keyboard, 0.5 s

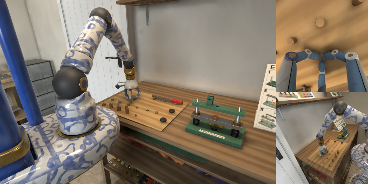R -65 457 988, 0 100 0, 11 0 99, 18, tips 0 -18 132, 14 8 132, -15 8 132. Base. Camera 464, -2 38 93, 100 6 0

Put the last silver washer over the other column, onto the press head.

> d4 r26 s4 x15
